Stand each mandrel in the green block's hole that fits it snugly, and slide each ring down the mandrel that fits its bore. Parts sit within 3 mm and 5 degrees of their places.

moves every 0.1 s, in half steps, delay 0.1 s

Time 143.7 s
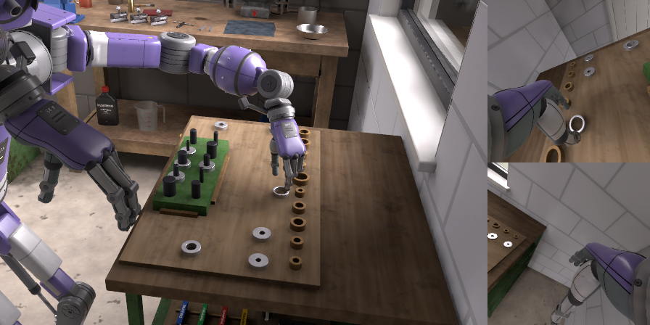C531 R454589378500600500597500477096t515488623i521606624m504606625r487607622e358555367 L529656499499600500464500593033t515486624i515420625m507457574r490460566e461602561

hold
hold
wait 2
L500510500
L502520501t500497500i500503500
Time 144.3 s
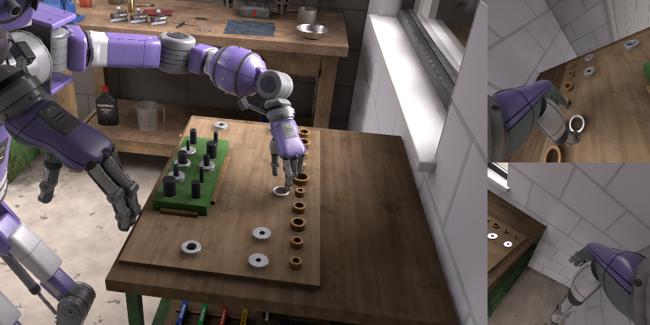C531 R454589378500600500597500477096t515488623i521606624m504606625r487607622e358555367 L529656499500600500463500593033t515486624i515420625m507457574r490460566e461602561

L502530501t500495500i500505500
L500532500t500495500i500505500
L500526500t500496500i500505500
L500518500t500496500i500505500
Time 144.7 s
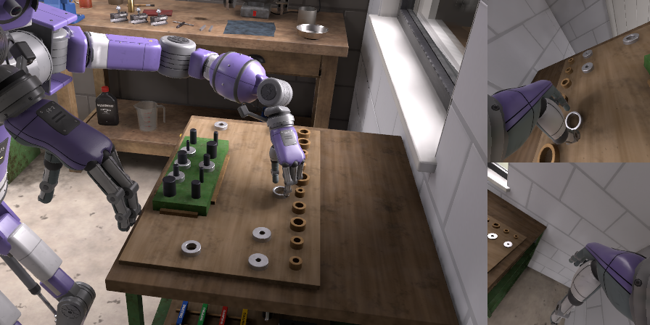C531 R454589378500600500597500477096t515488623i521606624m504606625r487607622e358555367 L529662499500600500463500593027t515482624i515424625m507457574r490460566e461605560

L500508500t500496500i500505500
Lt500496500i500505500
hold
Lt500491498i501510498m500500497r500500498
Lt501484497i502517496r500500497
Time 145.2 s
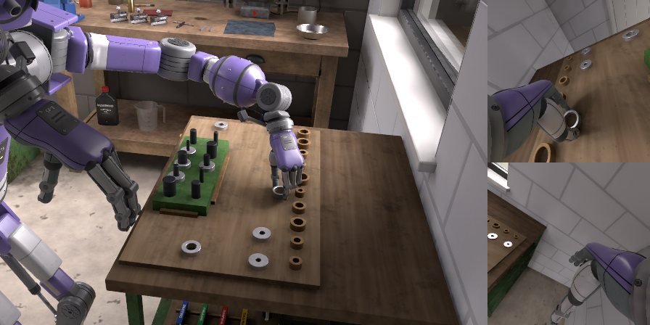C531 R454589378500600500597500477096t515488623i521606624m504606625r487607622e358555367 L529664499500600500463500593022t515480625i515428626m507457574r490460566e461606560

Lt501484496i502517495m500500497
Lt501482496i502519495m500500497r500500497
L500500500m500500497r500500497
L500496500m500500497
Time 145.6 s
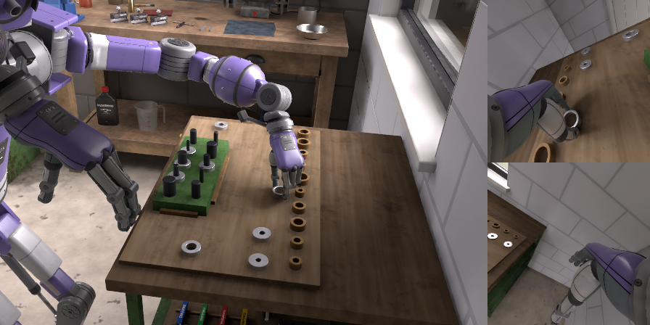C531 R454589378500600500597500477096t515488623i521606624m504606625r487607622e358555367 L529664499500600500463500593021t515479624i514429625m507456570r490460562e461607560

L497486501m500500497r500500497
L489476499
L465466490i503518496m500500497r500499497
L438458484
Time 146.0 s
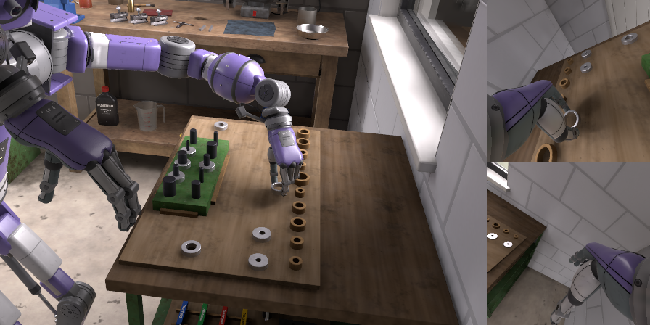C531 R454589378500600500597500477096t515488623i521606624m504606625r487607622e358555367 L526660498500600500463500593021t515479624i514430625m507456566r490459559e459604564

L419456481m500500497r500499498e475470553
L411460478e476470548
L406462475e474476543
L408466476m500499499r500499499e475482537
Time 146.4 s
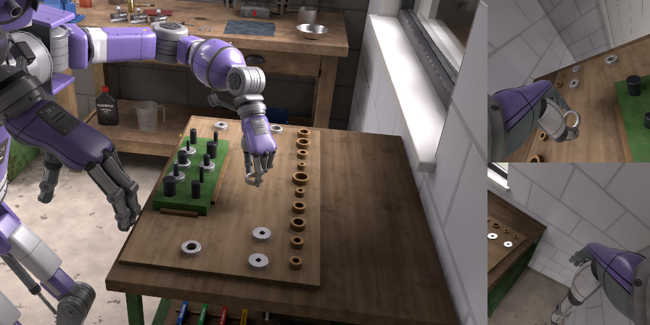C531 R454589378500600500597500477096t515488623i521606624m504606625r487607622e358555367 L509652494501600500463500593021t515479624i515430626m507456564r490458557e455600572

L408468476e479484530
L403472476e482486524
L404472475e486486517
L404474475e491486513
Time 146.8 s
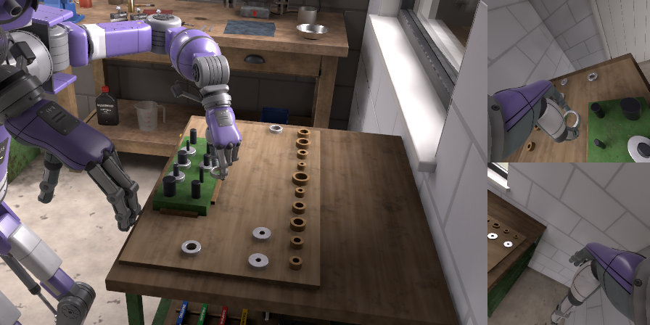C531 R454589378500600500597500477096t515488623i521606624m504606625r487607622e358555367 L489645489500600500463500593021t515479624i515430626m507455563r490457556e451596579

L411478478
L419484481
L446490486
L466500491
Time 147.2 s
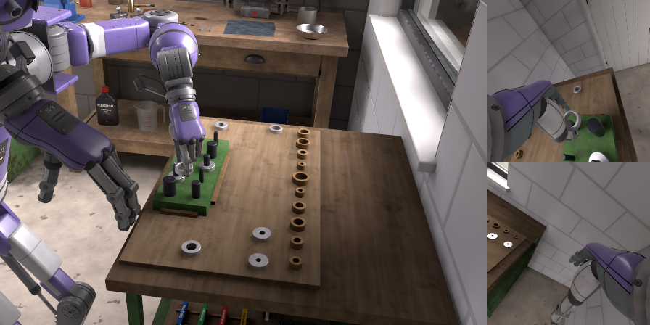C531 R454589378500600500597500477096t515488623i521606624m504606625r487607622e358556367 L471640484500600500463500593021t515479624i515430626m507455563r490457556e449594581

L484504496
hold
hold
hold
hold
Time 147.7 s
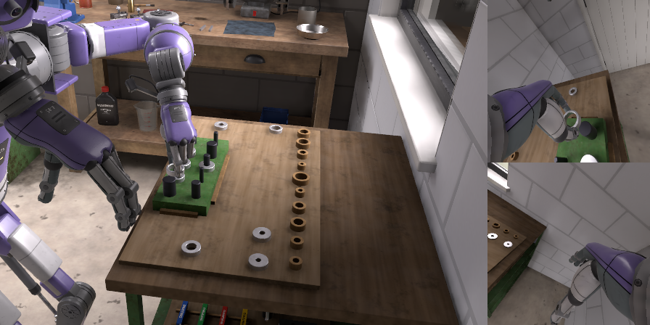C531 R454589378500600500597500477096t515488623i521606624m504606625r487607622e358556367 L468641484500600500463500593021t515479624i515430626m507455563r490457556e449594581

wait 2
L487512507
L476526514
L480526512
L490522506
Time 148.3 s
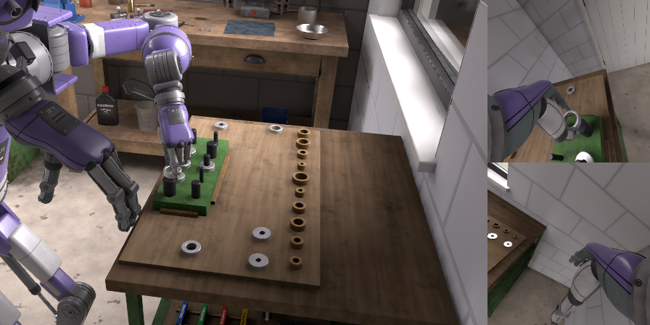C531 R454589378500600500597500477096t515488623i521606624m504606625r487607622e358556367 L465644485500600500463500593021t515479624i515430626m507455563r490457556e448595582

L496522503
L497522501
L500512500
hold
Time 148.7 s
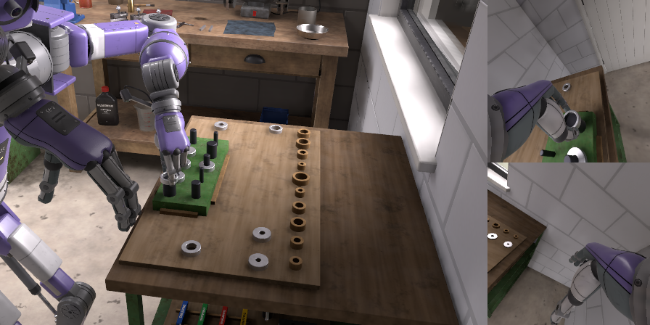C531 R454589378500600500597500477096t515488623i521606624m504606625r487607622e358556367 L464649486500600500463500593021t515479624i515430626m507455563r490457556e447598583

L500500500
hold
L500502500
L500518500
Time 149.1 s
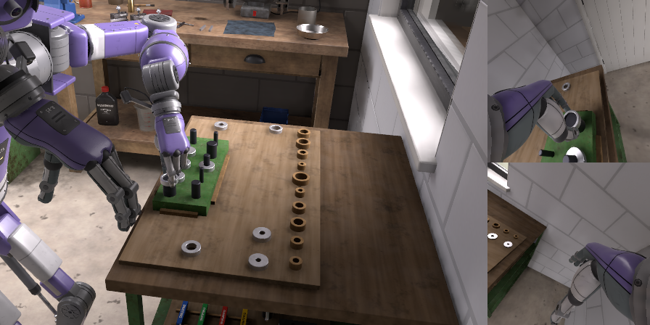C531 R454589378500600500597500477096t515488623i521606624m504606625r487607622e358556367 L464649486500600500463500593021t515479624i515430626m507455563r490457556e447598583

L500534500t501486497i502514497
L500538500t500495499i500505499
L500530500t500501500i500499500e500506500
L500518500t500501500i500499500
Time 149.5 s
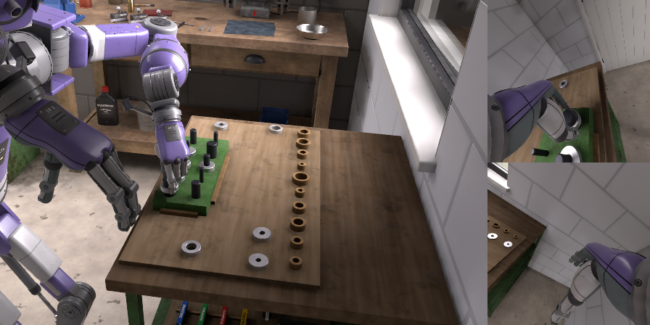C531 R454589378500600500597500477096t515488623i521606624m504606625r487607622e358555367 L464656486500600500463500593022t515479624i515429626m507455563r490457556e447600583

L500508500t500502500i500498500
L500504500t500502500i500498500
L500500500t500505500i500493500m500500502r500501502
L500486500t500506500i500490500m500501506r500501505
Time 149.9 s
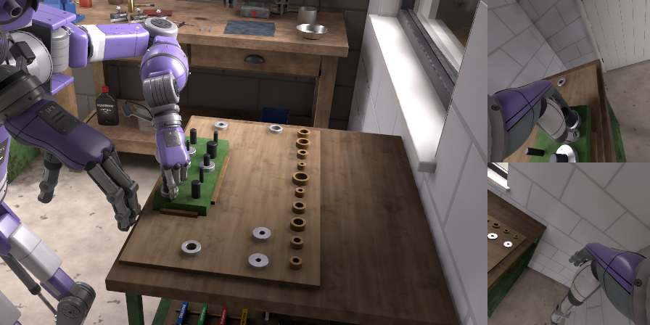C531 R454589378500600500597500477096t515488623i521606624m504606625r487607622e358555367 L464657486500600500463500593026t515482624i515427625m507455563r490457556e447600583

L501466498t501504500i501490500m500502507r500502506
L502438497500498500500i500497500m499501507r500502506
L503416490i500501500m499500505r500501505
L509412475500496500500m500499504r500500504
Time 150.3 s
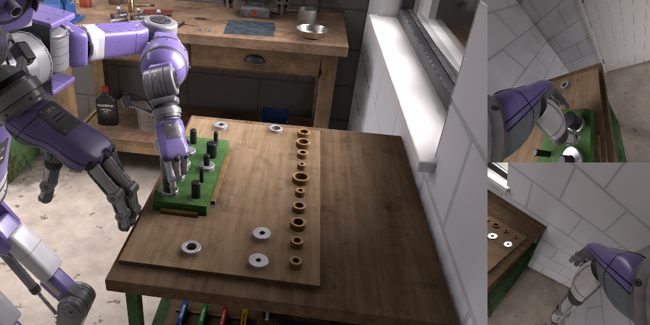C531 R454589378500600500597500477096t515488623i521606624m504606625r487607622e358555367 L464647485500600500462500593034t515487624i515418626m506457571r490460563e448596582

L517420457500492500500i500502500e537460459
L524452436500488500500
L531484419500486500500
L535518412500484500500
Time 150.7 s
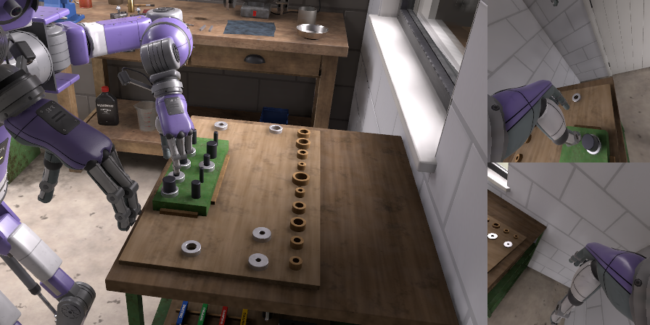C531 R454589378500600500597500477096t515488623i521606624m504606625r487607622e358555367 L467634477500600500458500591034t515487624i515420626m507456574r490460566e454590574

L533542415500484500500
L530560421500484500500
L528568424499486497500e527530419
L525568434499488497500
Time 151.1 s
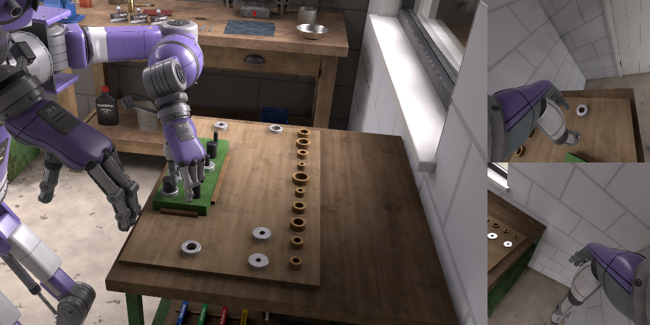C531 R454589378500600500597500477096t515488623i521606624m504606625r487607622e358555367 L474641458499600501447499585033t515487624i515420626m507456574r490460566e464594555

L521564445498490499500
L513552464498492499500
L509536480
L504518493
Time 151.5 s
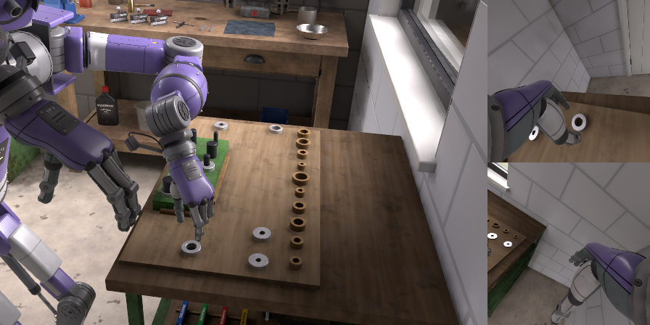C531 R454589378500600500597500477096t515488623i521606624m504606625r487607622e358555367 L479655446499600500441499580033t515487624i515420626m507456574r490460566e467602541

hold
hold
hold
hold
hold
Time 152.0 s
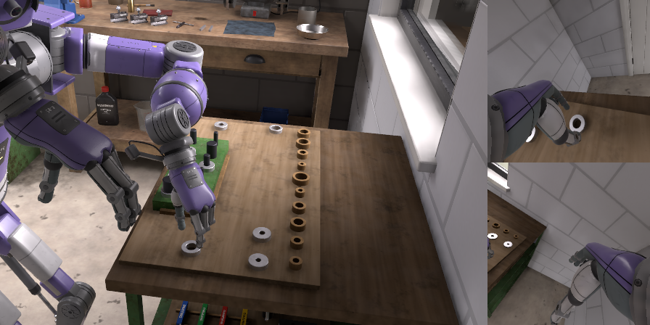C531 R454589378500600500597500477096t515488623i521606624m504606625r487607622e358555367 L479656445500600500441500580033t515487624i515420626m507456574r490460566e467603541

hold
L500508500
L500520500t500497500i500503500
L500530500t500495500i500505500
L500532500i500505500
L500526500t499496500i500506500
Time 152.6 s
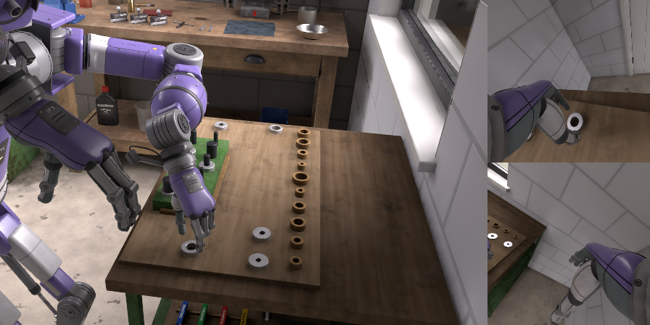C531 R454589378500600500597500477096t515488623i521606624m504606625r487607622e358555367 L479660446500600500440500580030t515485624i515423626m507456574r490460566e467605541

L500518500t499496500i500506500
Lt500496500i500506500
L500502500t500496500i500503500
Li501506499
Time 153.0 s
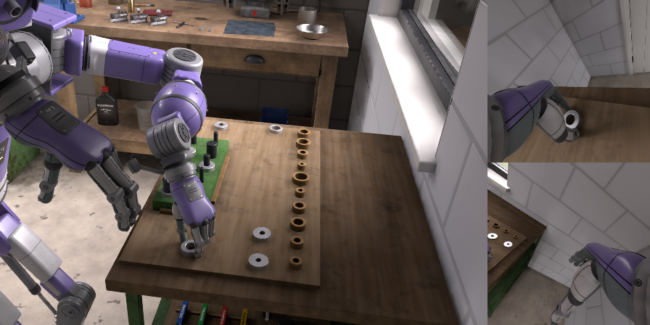C531 R454589378500600500597500477096t515488623i521606624m504606625r487607622e358555367 L479664445500600500441500580023t515481625i515428626m507456574r490460566e466607541

L500502500t501490498i502512497m500500498r500500498
Lt501484496i502518495m500500497r500500497
Lt502483496m500500497
Lt502482496i502518495m500500497r500500497
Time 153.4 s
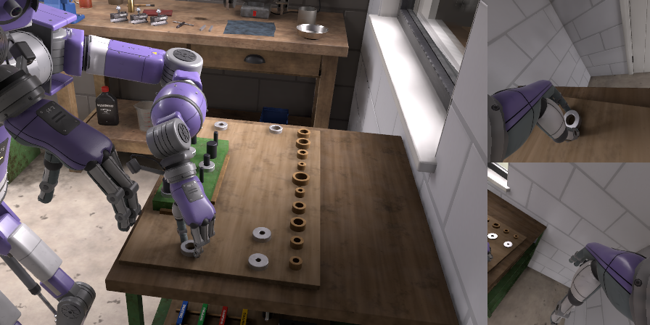C531 R454589378500600500597500477096t515488623i521606624m504606625r487607622e358555367 L479664445500600500441500580021t515479624i515430625m507456571r490460563e466607541

L500498500m500500497r500500497
L502494501t501482496m500500497
L501486503m500500497r500500497
L500474509e502478508
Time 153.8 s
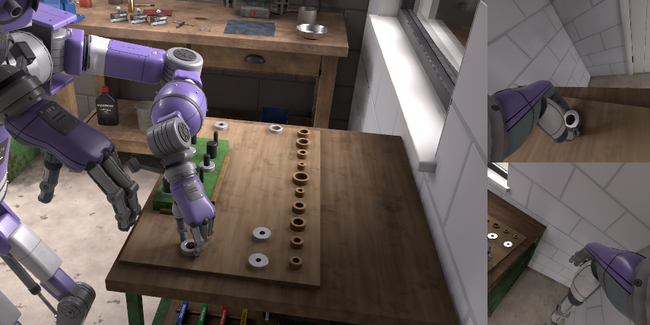C531 R454589378500600500597500477096t515488623i521606624m504606625r487607622e358555367 L479663446500600500440500580021t515479624i515430625m507456568r490460560e466607541

L503458531m500500497r500499497
L506446556
L507442575m500500497r500499498
L507446582
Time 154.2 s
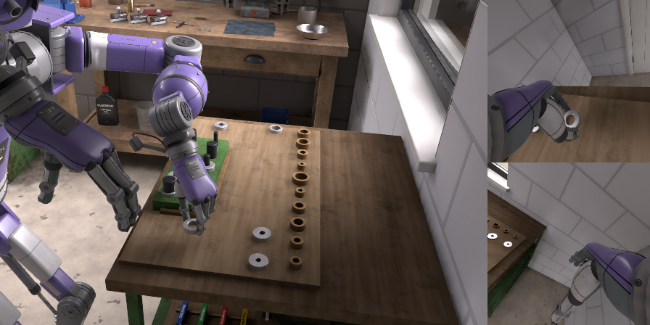C531 R454589378500600500597500477096t515488623i521606624m504606625r487607622e358555367 L480652456500600500441501580021t515479624i515430625m507456565r490459557e465600552

L508452584
L509454587m500499499r500499499e464468581
L508462584e461470574
L507472575
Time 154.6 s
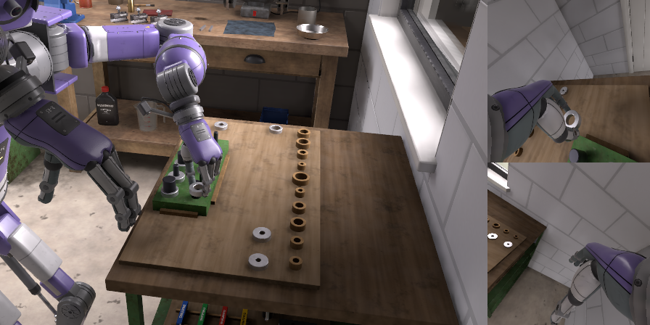C531 R454589378500600500597500477096t515488623i521606624m504606625r487607622e358555367 L482643473500600500440501580021t515479624i515430625m507456563r490458556e459595565

L506486551
L505496532
L501500514
hold
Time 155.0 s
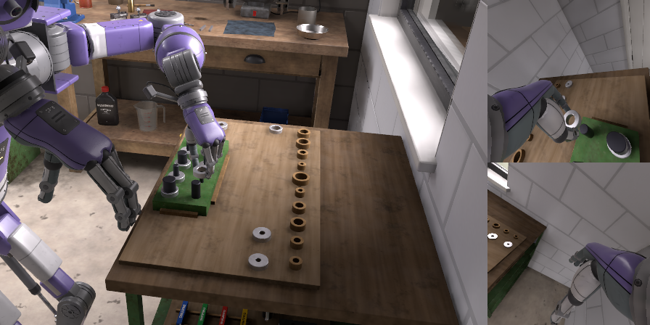C531 R454589378500600500597500477096t515488623i521606624m504606625r487607622e358555367 L483641483500600500441500580022t515479624i515430625m507455563r490457556e453593576

hold
hold
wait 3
L489514503
L479528505
